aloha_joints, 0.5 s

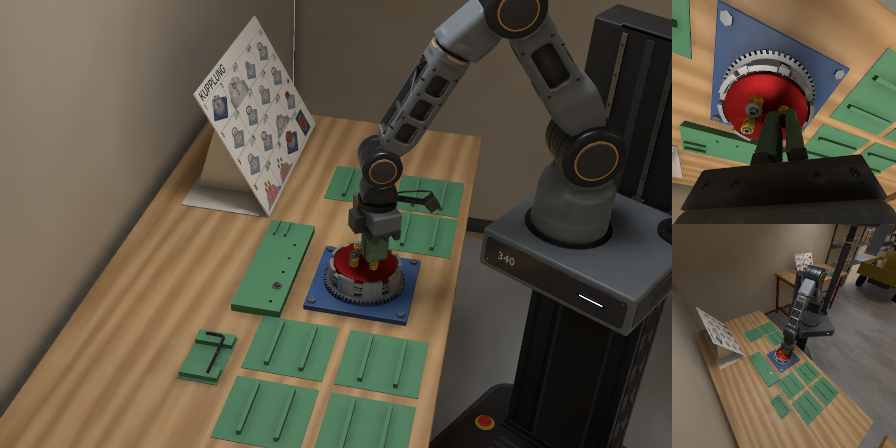R joints 41 27 126 0 28 165, 329 -234 97, -1 1 -100, 44 90 1, 8. Torso joints 591. Base. Camera 1421 600 1088, -63 -54 -56, -67 74 4
[0.718, 0.463, 2.200, 0.007, 0.490, 2.874, 0.09, 0.591, 0.000, 0.000, 0.000]

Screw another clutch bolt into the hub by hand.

[0.718, 0.464, 2.199, 0.005, 0.490, 2.797, 0.25, 0.591, 0.000, 0.000, 0.000]
